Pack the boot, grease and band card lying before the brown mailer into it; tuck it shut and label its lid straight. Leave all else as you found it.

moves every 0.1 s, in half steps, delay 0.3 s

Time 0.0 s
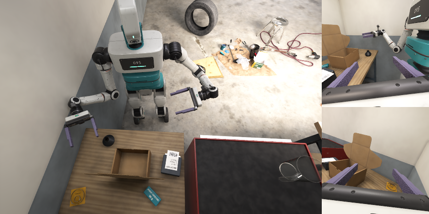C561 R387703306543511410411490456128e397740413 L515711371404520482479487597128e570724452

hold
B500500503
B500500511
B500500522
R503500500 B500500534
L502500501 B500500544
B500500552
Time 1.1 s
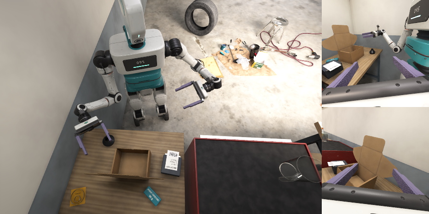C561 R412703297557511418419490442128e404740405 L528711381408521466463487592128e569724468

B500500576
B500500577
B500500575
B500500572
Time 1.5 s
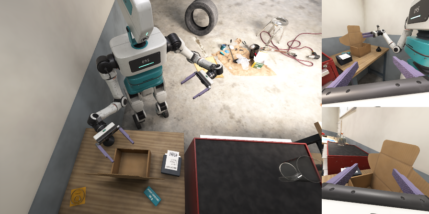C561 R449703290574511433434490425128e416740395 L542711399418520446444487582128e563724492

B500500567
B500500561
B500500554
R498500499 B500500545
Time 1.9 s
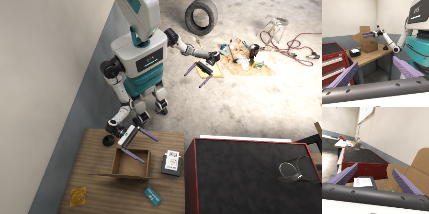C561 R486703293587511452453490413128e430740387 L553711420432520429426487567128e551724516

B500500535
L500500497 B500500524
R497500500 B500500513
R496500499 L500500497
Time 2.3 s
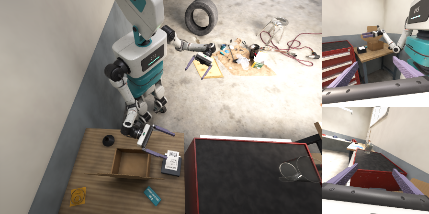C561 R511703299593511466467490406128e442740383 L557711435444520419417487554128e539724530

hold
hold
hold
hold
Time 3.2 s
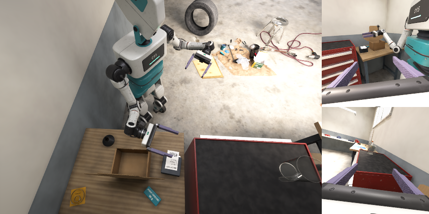C561 R514702301594512468469488406128e444740382 L557711438447520418415487552128e536724534

R415510461474528528500
R414518458473528530500
R416524459472526532500
R413524459471526533500
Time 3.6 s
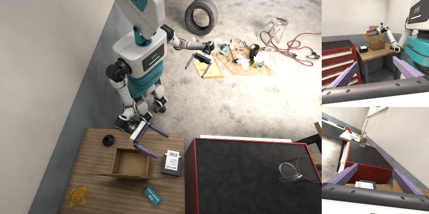C561 R496699296585520451458469415128e436741380 L557711438447520418415487552128e536724534

R409522462471526536500
R405520464472526539500
R404518465471526540500
R402514471471524543500
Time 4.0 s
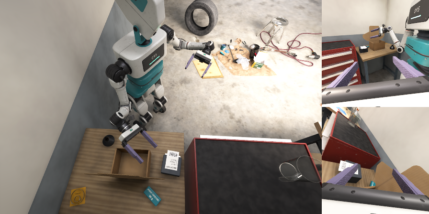C561 R477704287567525430453441434128e427742384 L557711438447520418415487552128e536724534

R398510473472524546500
R396504477471524550500e455494534
R397500482471524553500
R396490487472522556500
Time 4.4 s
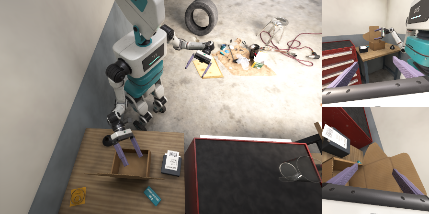C561 R456708280543525413466416458128e418743392 L557711438447520418415487552128e536724534

R397484489473522562500
R399476493474524567500
R401470500473524572500
R408462505474524577500e473488530
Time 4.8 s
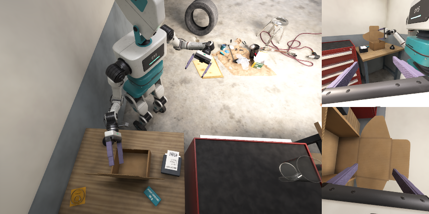C561 R433707275518517403499402482128e408741399 L557711438447520418415487552128e536724534

R415454508475526583500e477490525
R429446513477526590500e486492522
R441444517478526595500e493494520
R457444518480526599500
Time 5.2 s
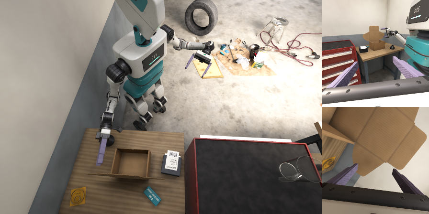C561 R411700275496500400550414498128e401738406 L557711438447520418415487552128e536724534

R474450518483526599500
R493458517484526600500
R508470516488524602500
R519484511491524602500
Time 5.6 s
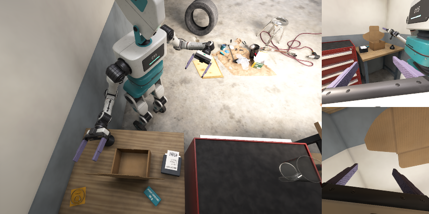C561 R398688279486476404595469494128e397736411 L557711438447520418415487552128e536724534

R526498509491522602500
R532516503495520603500
R534534500499518603500
R530548497501514602500
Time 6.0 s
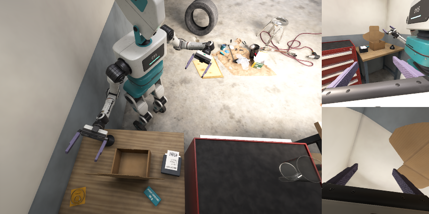C561 R399682282495458409587543476128e402738413 L557711438447520418415487552128e536724534

R525564493502512600500
R514574491505510595500
R504580488509508590500
R492582487513506584500e444480506
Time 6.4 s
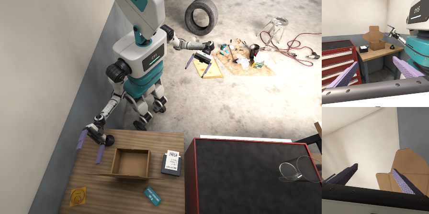C561 R406688282516461409527590466128e411741412 L557711438447520418415487552128e536724534

R482584484514504577500e440478504
R472582484517502569500e436474500
R466578483519502563500
R457574481518502560500
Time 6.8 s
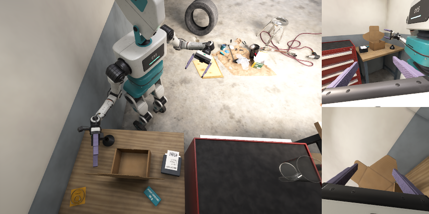C561 R407706280530484406460587473128e403738413 L557711438447520418415487552128e536724534

R451572479521502557500
R446568476524502552500
R441562472524502549500
R436558466524504545500
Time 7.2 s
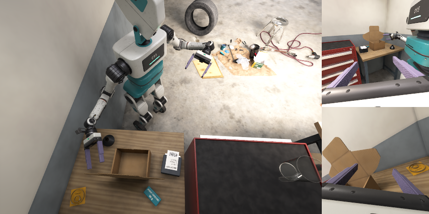C561 R399723276529512405421559483128e390732412 L557711438447520418415487552128e536724534

R433554459525504540500
R432548448526506536500
R433542436525506530500
R438536425522508524500
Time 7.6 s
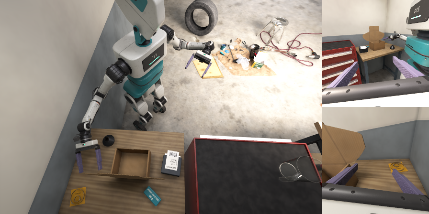C561 R386737269518538409404528492128e380726404 L557711438447520418415487552128e536724534

R444530420520508517500
R458520428517508510500
R472512443513508507500
R486506468
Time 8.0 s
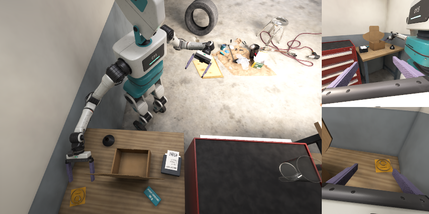C561 R372747255504557418400505499128e374720385 L557711438447520418415487552128e536724534

R497502490
hold
hold
R500512490
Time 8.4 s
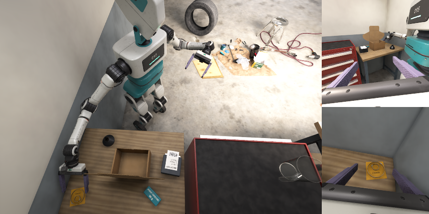C561 R365750243497564423400499504128e374713369 L557711438447520418415487552128e536724534

R497524480500502500500
R494534471
R494540464500504500500
R495538466
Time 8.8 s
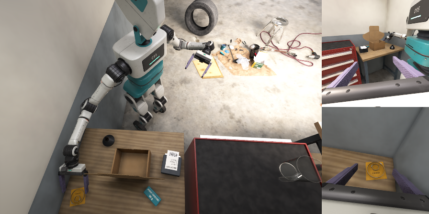C561 R365752242497564423400500504128e375713369 L557711438447520418415487552128e536724534

R496528475
R497518483
R498512489
hold
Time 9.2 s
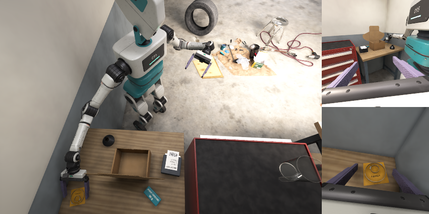C561 R363761235495564424400500507128e380712359 L557711438447520418415487552128e536724534

hold
R500502500
R500502500500500500460
hold
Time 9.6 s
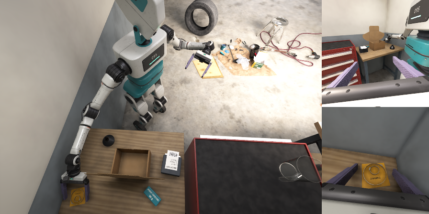C561 R363762233495564423400500506128e381711358 L557711438447520418415487552128e536724534

hold
hold
hold
hold
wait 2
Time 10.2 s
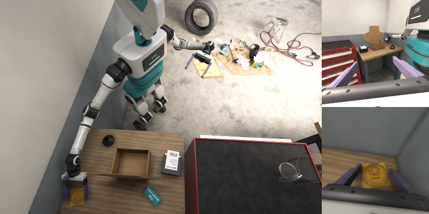C561 R363762233495564423400500506095e381711358 L557711438447520418415487552128e536724534

R500488500
R503474507503500502500
R514454532508502503500
R524444562512502504500
R531444579513502502500
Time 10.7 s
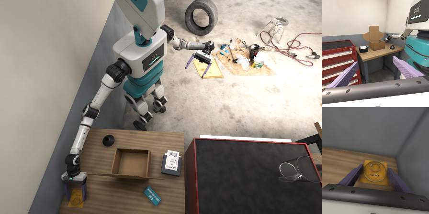C561 R363761233495564424400500507091e379711359 L557711438447520418415487552128e536724534

R538446584512502501500e478512558
R542448585510500500500
R546448583511500498500
R551450579511500498500
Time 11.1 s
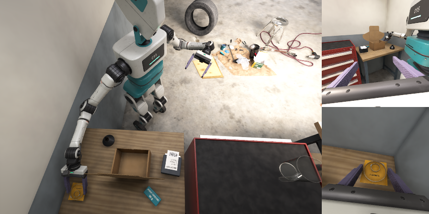C561 R368751245492570429400497508091e374711367 L557711438447520418415487552128e536724534

R556452575510500500500
R560454573511500498500
R567454571512500497500
R575458564514498498500
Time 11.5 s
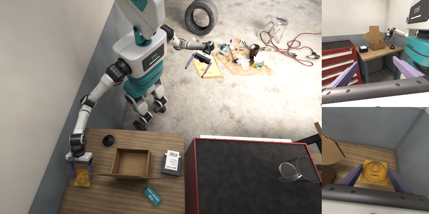C561 R378739263492574434400496508091e370713377 L557711438447520418415487552128e536724534

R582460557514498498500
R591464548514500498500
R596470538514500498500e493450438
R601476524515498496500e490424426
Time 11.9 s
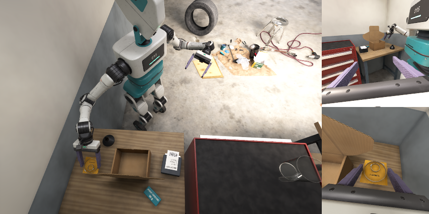C561 R392729278492580440400496508091e369712378 L557711438447520418415487552128e536724534

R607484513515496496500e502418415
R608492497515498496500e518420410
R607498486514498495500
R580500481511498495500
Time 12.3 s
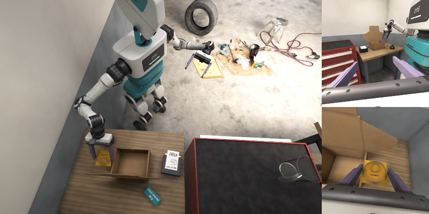C561 R412722286493585448400497508091e368701365 L557711438447520418415487552128e536724534

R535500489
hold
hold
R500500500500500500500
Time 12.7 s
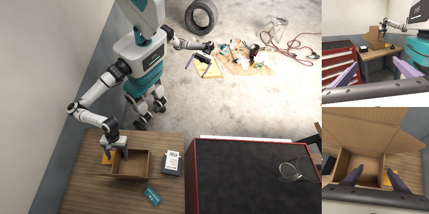C561 R433721284495590457400498507088e374684347 L557711438447520418415487552128e536724534

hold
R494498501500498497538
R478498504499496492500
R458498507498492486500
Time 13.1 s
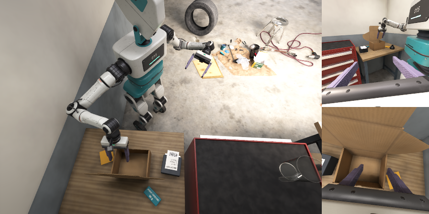C561 R434721284496590457400499506088e374684347 L557711438447520418415487552128e536724534

R437496511495486479500
R424500516493484475500
R418506522489484477500
R418514525486482482500
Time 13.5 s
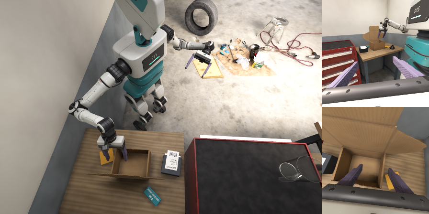C561 R428721285505590456400507501115e370697358 L557711438447520418415487552128e536724534

R423526528484482488500
R431542531484482495500
R444558533484484505500
R457570533483486513500
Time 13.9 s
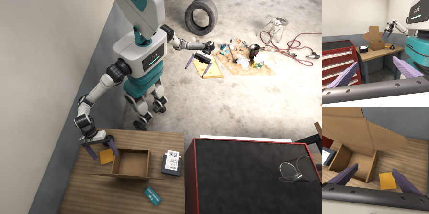C561 R412722289524584451403522489126e369711376 L557711438447520418415487552128e536724534

R473578534483488520500
R485578531486490522500
R495564524490494520500
R500544517494496515500
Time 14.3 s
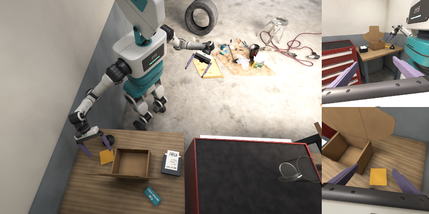C561 R399734297530578444405517474126e373720398 L557711438447520418415487552128e536724534

R501520508
hold
hold
R501514491
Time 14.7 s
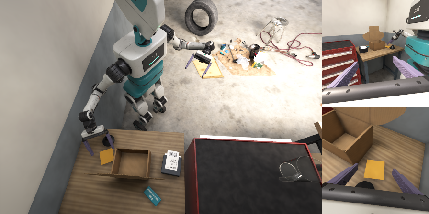C561 R397748302521576439405501468126e379724413 L557711438447520418415487552128e536724534

R506528482
R509540474
R509548470
R510544473
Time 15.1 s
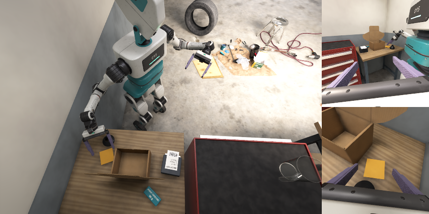C561 R397750302521576439405500468126e379724413 L557711438447520418415487552128e536724534

R508534479
R505522486
R501514491
R501508496
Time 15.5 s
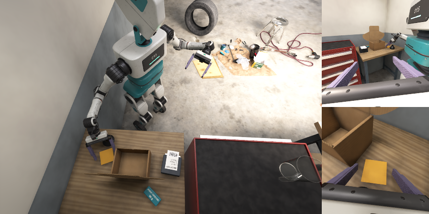C561 R399759296521577439405501468126e382727409 L557711438447520418415487552128e536724534

hold
hold
R500500500500500500462
hold
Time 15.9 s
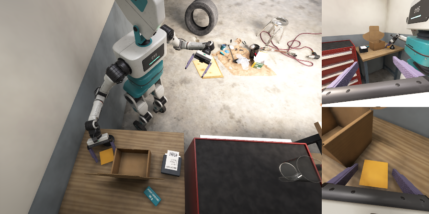C561 R400763293521577439405500468126e383728407 L557711438447520418415487552128e536724534

hold
hold
hold
hold
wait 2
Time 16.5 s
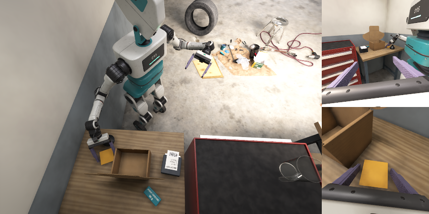C561 R400763293521576439405500468098e383728408 L557711438447520418415487552128e536724534

R500484500
R501462498497502500500
R502432497493506500500
R504408495488508499500
R507396490484510498500
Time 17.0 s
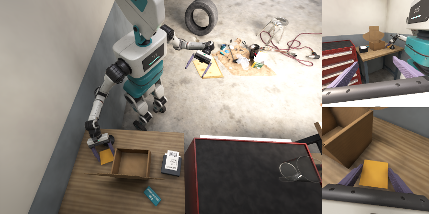C561 R400761293521576439405500468091e382728407 L557711438447520418415487552128e536724534

R512394487481512499500
R524396480482514497500
R539406474485516497500
R557432465492516497500
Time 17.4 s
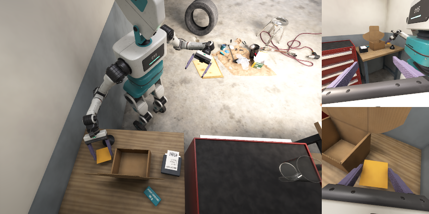C561 R401743292518571432404498473091e381727406 L557711438447520418415487552128e536724534

R577460459501516496500
R588488460511516495500
R593510464520514497500e516470376
R593518471527512497500e499436371
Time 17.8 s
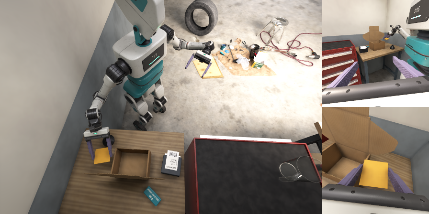C561 R409723287510563423401498485091e382728393 L557711438447520418415487552128e536724534

R590520478531512498500e491404370
R584518487536510499500e499388376
R575512492536508499500e513384391
R560504496530508499500e515394417
